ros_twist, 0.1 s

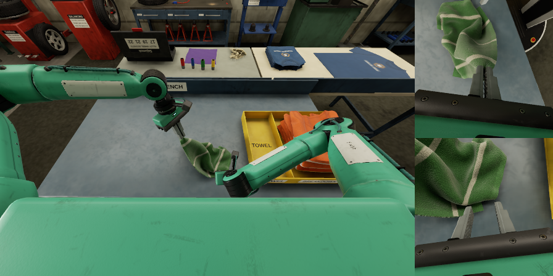R 351 -82 874, 50 5 -86, 8 -100 -2, 37. L 441 105 1050, -18 -24 -95, -82 58 1, 4. Base. Head 0 56. Camera 126 1 1496, 56 0 -83, 0 -100 0

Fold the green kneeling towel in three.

right_twist: {linear: {x: -0.021, y: 0.084, z: -0.081}, angular: {x: 0.02, y: -0.41, z: -0.02}}
right_gripper: {position: 0.037}
left_twist: {linear: {x: -0.001, y: -0.005, z: 0.001}, angular: {x: 0.00, y: 0.00, z: 0.00}}
left_gripper: {position: 0.000}
cmd_vel: {linear: {x: 0.000, y: 0.000}, angular: {z: 0.00}}
head: {pan: 0.00, tilt: 0.00}
